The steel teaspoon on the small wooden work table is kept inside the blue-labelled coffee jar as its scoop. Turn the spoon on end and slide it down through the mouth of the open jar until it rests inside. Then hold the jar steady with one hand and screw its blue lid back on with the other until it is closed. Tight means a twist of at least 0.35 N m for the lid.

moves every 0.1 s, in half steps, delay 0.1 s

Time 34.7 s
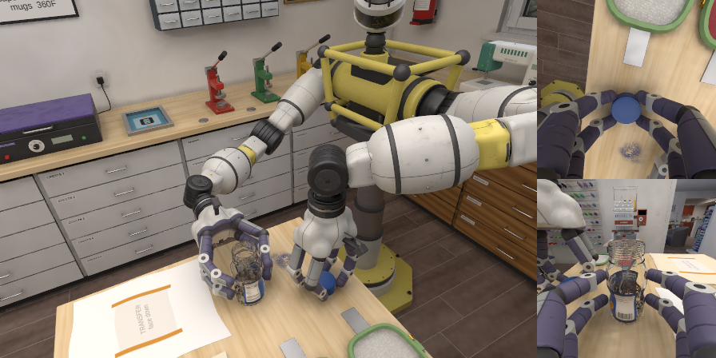C532 R478665399550521416414500449080t529448735i529553735m471553735r471447734e490652575 L527675402500600500422500438038t529531735i529467735m471467735r471533735e643569394

Rt500505500i500494500m500499500r500505500 Lt500497499i500502499m500502499r500498499
Rt500505500i500499500r500505500 Lt500486496i500516495m500516495r500485495
Rt500505499i500492498m500491498r500507499 Lt500480493i500528490m500528490r500475490
Rt500515496i500476494m500475494r500521495 Lt500481493i500528490m500528490r500475491
Rt500524493i500462489m500462489r500534490
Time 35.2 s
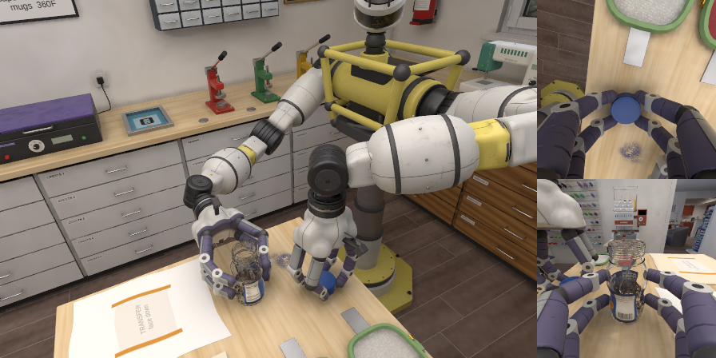C532 R478665399549521416414500449072t529452735i529549735m471551735r471452735e490652575 L527676402500600500422500437034t530528734i529469734m471469734r471530734e643569394

Rt500528492i500459488m500459488r500539488 Lt500481493i500527490r500475491
L500482500500496500500e504502499
Rr500539488 L498456501502488499500
Rm500460488 L496426499502474501500t499480492i500529489m500528489r500473490
L494404500502460501500t499477491i500533487m500532487r500469488
